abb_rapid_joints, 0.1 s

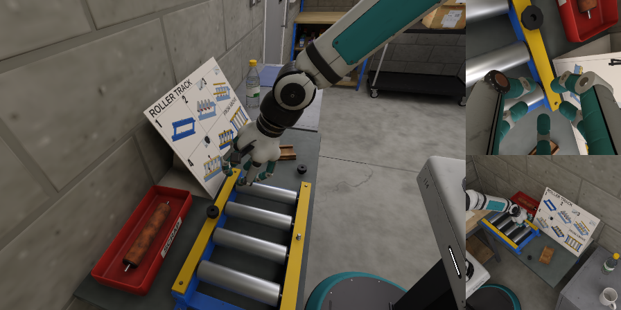R joints -3 9 127 0 19 74, 568 24 126, 41 2 -91, 30 -95 11, 42, tips 0 -29 146, 27 -9 146, 17 23 146, -17 24 146, -28 -8 146. Torso joints 730. Base. Camera 425 426 527, 29 -72 -63, -94 -34 -5
MoveAbsJ [-2.6,9.2,126.9,0.4,19.3,73.5], vmax, fine, tool0;
g_MoveTo 41.9;
Set_thumb [0.0,-28.7,146.4];
Set_index [27.1,-9.1,146.0];
Set_middle [17.3,23.5,146.4];
Set_ring [-16.8,23.7,146.1];
Set_little [-27.9,-8.5,146.5];
Set_torso [730.1];
Set_base [0.0,0.0,0.0];

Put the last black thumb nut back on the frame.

MoveAbsJ [1.1,5.6,132.8,-0.2,13.5,56.2], vmax, fine, tool0;
Set_thumb [0.0,-28.9,146.2];
Set_index [27.7,-9.8,146.0];
Set_middle [17.2,23.4,146.4];
Set_ring [-17.0,24.5,146.3];
Set_little [-28.6,-8.7,146.2];
Set_base [0.0,0.1,0.0];
